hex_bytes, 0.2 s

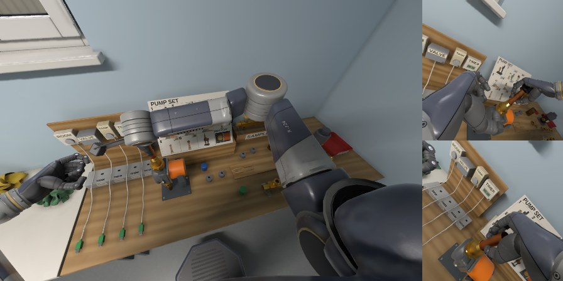R -230 423 317, 0 100 2, -52 -2 85, 13, tips 15 31 124, 23 59 126, 6 60 126, -10 43 56, -22 41 51. L -374 388 218, 90 30 31, 33 0 -94, 30, tips 16 -16 107, 16 -78 107, 6 -44 74, -10 -40 66, -22 -39 59. Base. Head -14 49. Camera 787, 0 75 66, 100 0 0

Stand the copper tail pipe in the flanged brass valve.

8007FD805800800800FFF800800800800800800800800800800800800800800800800800800800800800AF7800800800800800800800800800800800800800800800800800800800800
